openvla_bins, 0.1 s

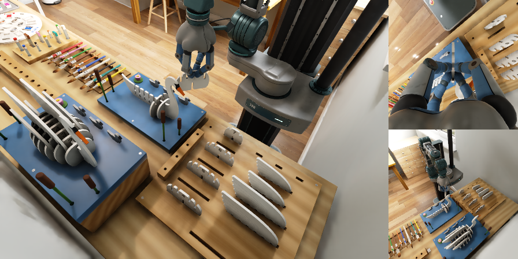R -2 -184 684, -6 61 79, -48 68 -56, 8, tips 0 -14 156, 13 0 156, 0 13 156, -14 0 155. Base. Camera 1491, 7 -60 -80

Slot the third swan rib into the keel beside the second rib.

110 124 130 130 114 109 0 128 128 128 128 128 128 128 128 128 128 128 128 128 128 128
